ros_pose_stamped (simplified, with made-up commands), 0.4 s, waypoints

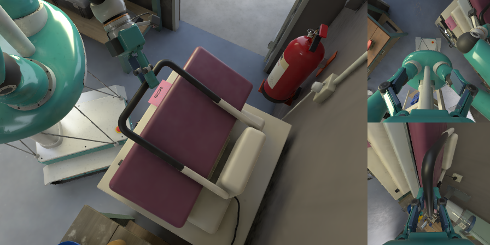R 409 -307 283, 24 -72 -65, 49 -49 73, 18. L 303 -3 547, 0 0 -100, 0 -100 0, 96. Camera 390 -637 827, 12 35 -93, 96 -28 2
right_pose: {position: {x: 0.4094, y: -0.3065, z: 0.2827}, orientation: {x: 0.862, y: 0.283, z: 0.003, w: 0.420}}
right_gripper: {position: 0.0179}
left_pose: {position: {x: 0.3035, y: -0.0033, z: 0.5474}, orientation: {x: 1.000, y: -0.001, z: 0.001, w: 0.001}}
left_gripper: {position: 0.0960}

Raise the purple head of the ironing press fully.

right_pose: {position: {x: 0.4453, y: -0.3416, z: 0.3602}, orientation: {x: 0.860, y: 0.276, z: 0.008, w: 0.430}}
right_gripper: {position: 0.0004}
left_pose: {position: {x: 0.3044, y: -0.0037, z: 0.5472}, orientation: {x: 1.000, y: -0.001, z: 0.001, w: 0.000}}
